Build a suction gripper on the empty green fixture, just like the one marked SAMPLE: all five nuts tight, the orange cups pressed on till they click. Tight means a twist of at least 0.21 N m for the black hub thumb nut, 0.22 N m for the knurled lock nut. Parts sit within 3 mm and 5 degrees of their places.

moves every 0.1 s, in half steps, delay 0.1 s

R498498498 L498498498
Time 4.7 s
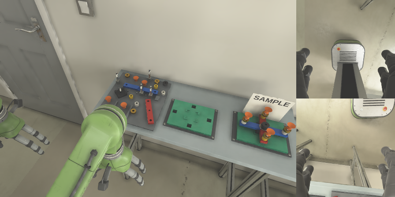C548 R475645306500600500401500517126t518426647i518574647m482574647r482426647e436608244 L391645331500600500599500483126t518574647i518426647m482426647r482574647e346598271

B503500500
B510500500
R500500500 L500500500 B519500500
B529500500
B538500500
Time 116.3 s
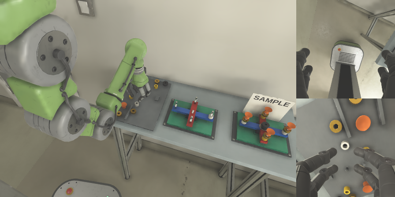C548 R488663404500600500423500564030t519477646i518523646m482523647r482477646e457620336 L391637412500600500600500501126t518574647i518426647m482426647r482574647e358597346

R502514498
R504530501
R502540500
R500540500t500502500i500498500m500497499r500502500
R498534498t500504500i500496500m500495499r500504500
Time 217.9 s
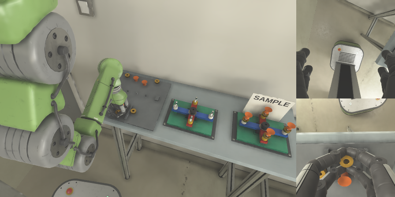C548 R465671385500600501406500533000t519496646i518508646m482506646r482495646e447620310 L391637412500600500600500501126t518574647i518426647m482426647r482574647e358597346

hold
hold
hold
R501500496
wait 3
R502482498500498500500
R509466497500492500500
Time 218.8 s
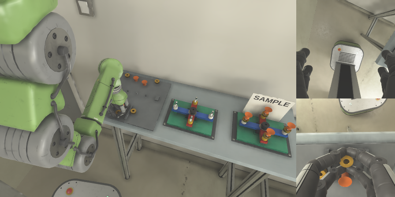C548 R465671385500600501406500533000t519496646i518508646m482506646r482495646e447619310 L391637412500600500600500501126t518574647i518426647m482426647r482574647e358597346

R533460496500472500500r500515492
R562462493500452500500
R585470489500436500500
R595480488500426500500
R600486487500422498500
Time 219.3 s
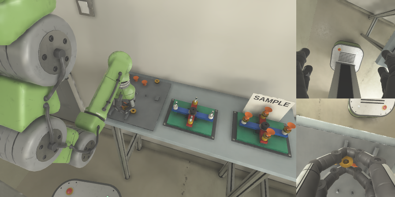C548 R479662384499600501400499497000t519499645i518505645m482503645r482497646e448615316 L391637412500600500600500501126t518574647i518426647m482426647r482574647e358597346

R602484487500422498500
R602484487500422498500t499508496
R601484489500422498500
R600486487500420498500
R600484487500420498500
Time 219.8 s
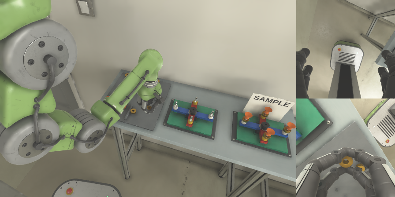C548 R505659381498600501425499433000t519499645i518505645m482503645r482497646e456610325 L391637412500600500600500501126t518574647i518426647m482426647r482574647e358597346

R600484487500422498500
R601484489500422498500
R601484489500422498500
R599484489502422498500
R599484489502422498500e568456526 Le500502500
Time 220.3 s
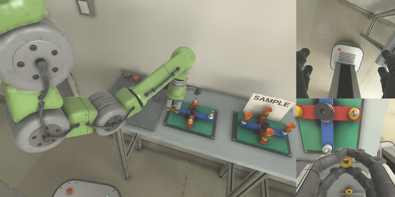C548 R528656378497600500479499402000t519499645i518506645m482503645r482497646e469604333 L391637412500600500600500501126t518574647i518426647m482426647r482574647e358597346

R599484489500420498500
R599482489500420498500
R597484489500422498500
R593484490500428498500
R581488492502436498500
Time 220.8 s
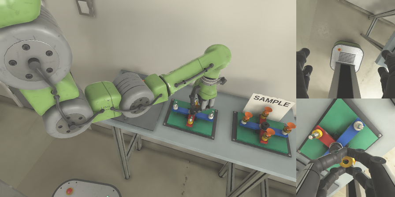C548 R557652375497600498552500415000t519499645i518506645m482503645r482497646e493590340 L391637412500600500600500501126t518574647i518426647m482426647r482574647e358597346

R556498494503454496500
R529508495501474496500
R508508499
R502500500500496498500
hold
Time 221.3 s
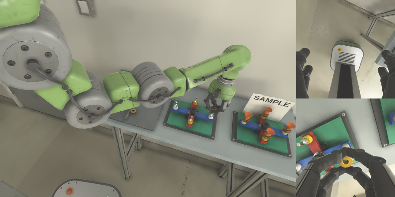C548 R568653374498600498574500433000t519499645i518506645m482503645r482496646e499587342 L391637412500600500600500501126t518574647i518426647m482426647r482574647e358597346

hold
R500502500
R502506502
R500508502
R498506500
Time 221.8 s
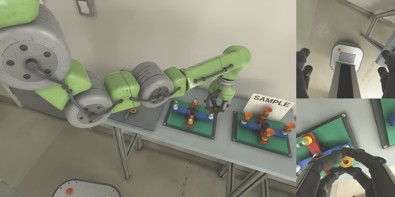C548 R568654375498600498575500434000t519499645i518506645m482503645r482496646e500587342 L391637412500600500600500501126t518574647i518426647m482426647r482574647e358597346

R496508499
R496510497
R496516497
R498518498
R498518500
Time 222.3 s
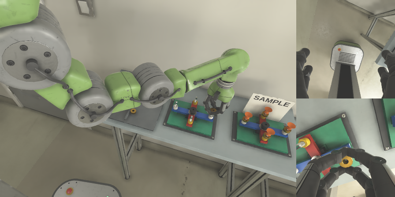C548 R568658375498600498575500434000t519499645i518506645m482503645r482496646e500589342 L391637412500600500600500501126t518574647i518426647m482426647r482574647e358597346

R498514500
hold
R498500498
hold
hold
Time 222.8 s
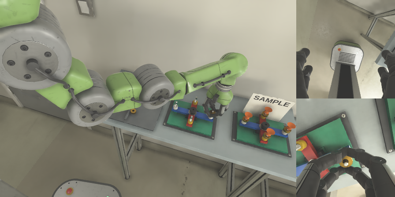C548 R568660375498600498575500434000t519499645i518506645m482503645r482496646e500590342 L391637412500600500600500501126t518574647i518426647m482426647r482574647e358597346

hold
hold
R496496499
hold
hold
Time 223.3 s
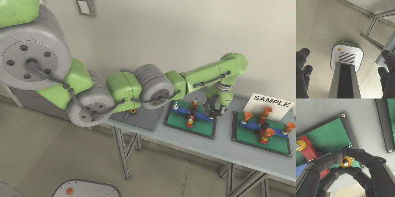C548 R568660375498600498575500434000t519499645i518506645m482503645r482496646e500590342 L391637412500600500600500501126t518574647i518426647m482426647r482574647e358597346

hold
hold
R498500498
R498504498500508500500
R498502498502546498500
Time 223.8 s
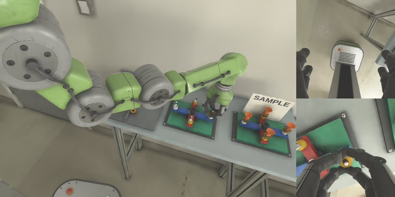C548 R568661375498600498574500433000t519499645i518506645m482502645r482496646e500590342 L391637412500600500600500501126t518574647i518426647m482426647r482574647e358597346

R498500498503588496500
R496498497500610498500
R496498497500614500500
R498498498500614500500
R498498498500614500500
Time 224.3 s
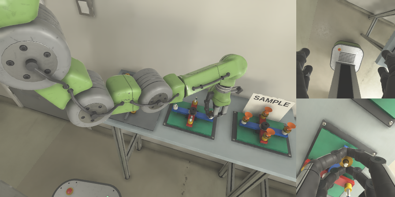C548 R568661375499600500513500401000t519498645i518505645m482503645r482497646e499593342 L391637412500600500600500501126t518574647i518426647m482426647r482574647e358597346

R498498498500616500500
R498498498500616500500
R496498497500614500500
R496498497498614500500
R496498497498616500500
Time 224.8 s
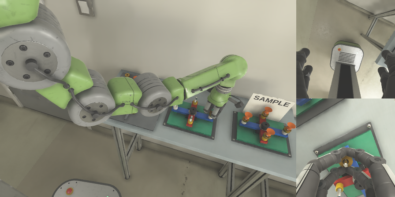C548 R568661375499600501422500437000t519498645i518505645m482503645r482497646e499596341 L391637412500600500600500501126t518574647i518426647m482426647r482574647e358597346

R498498500500616500500
R498498500500614500500t499510495
R498498498500614500500
R496498497500616500500
R496498497500616500500
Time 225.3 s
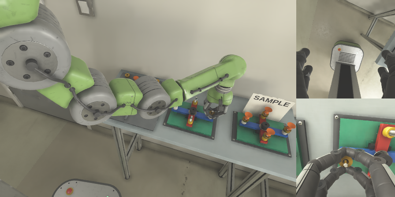C548 R568661375500600501406500533000t519498646i518505645m482503645r482497646e498599341 L391637412500600500600500501126t518574647i518426647m482426647r482574647e358597346

R496498499500614500500
R498498500500614500500
R498498500500614500500
R496498497500616500500
R496498497500616500500
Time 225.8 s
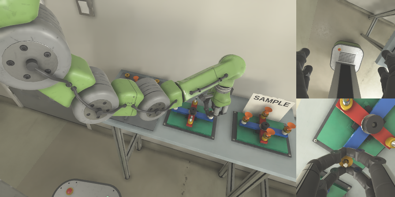C548 R568661375501600500480500598000t519498646i518505645m482503645r482497646e498601341 L391637412500600500600500501126t518574647i518426647m482426647r482574647e358597346

R498498500500616500500
R498498500500614500500
R498498500500614500500
R496498497500614500500
R498498498500616498500m500486493
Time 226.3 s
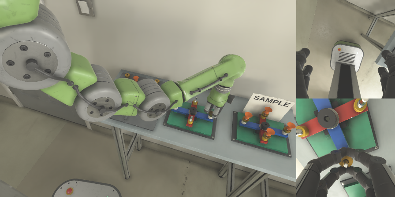C548 R568661375500600499573501568000t519498646i518505645m482504645r482497646e499602342 L391637412500600500600500501126t518574647i518426647m482426647r482574647e358597346

R498498498500616498500t499504497i500492496m500492495r500508495
R498498500500608500500t499494500i500502499m500503499r500496499
R498498498500570500500t499488501i500509501m500511501r500488501
R498496498500528500500t499487502i500512502m500512502r500486502
Rt499489502i500513503m500513503r500486503
